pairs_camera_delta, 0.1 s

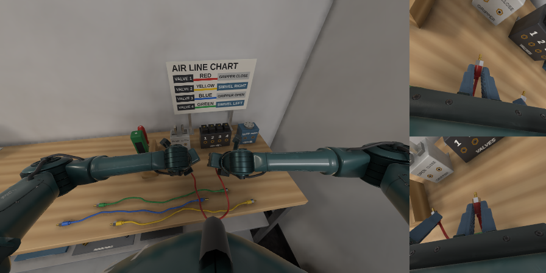R 45 107 562, -25 19 95, 95 22 21, 13. L -75 115 565, 0 27 96, 86 -49 14, 14. Base. Camera 561, 0 -76 -65

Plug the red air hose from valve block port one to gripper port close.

R: position x=-8 y=-17 z=+42 rotation rx=+1.2 ry=-3.5 rz=+1.2 grip=-13 | L: position x=+1 y=-17 z=+38 rotation rx=+1.1 ry=+4.1 rz=+3.5 grip=-14 | base forward=+0 left=+0 turn_left=+0.0
